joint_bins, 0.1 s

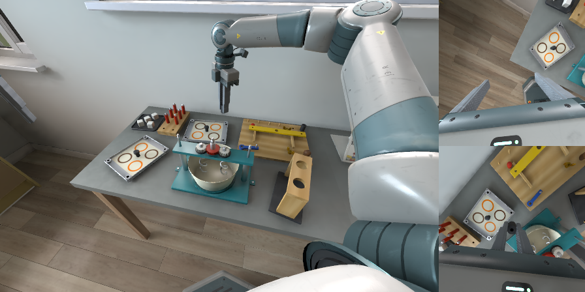R joints 116 36 -116 84 -69 83 -53, 681 -273 210, 1 0 -100, -100 -8 -1, 22. L joints 118 44 -105 72 -72 101 -152, 679 387 312, 0 0 -100, 0 -100 0, 128. Torso joints 639. Base. Head -22 44. Camera 133 -31 567, 66 -27 -70, -37 -93 0

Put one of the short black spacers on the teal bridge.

130 125 132 133 130 130 122 23 128 128 128 128 128 128 128 255 128 128 128 128 128 128
